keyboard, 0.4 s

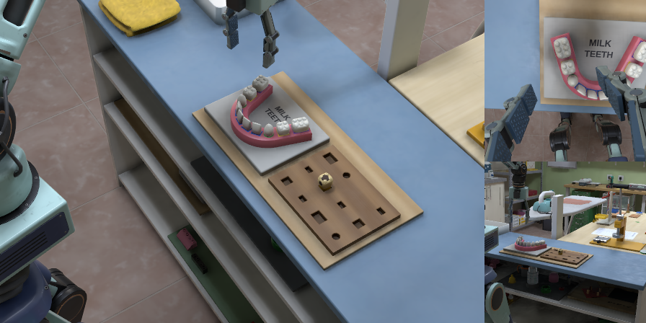R -4 1065 1218, 0 100 1, 77 1 -63, 79. Base. Camera 1239, -1 76 65, 100 2 0

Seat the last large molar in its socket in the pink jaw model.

> a7 r6 s8 z33
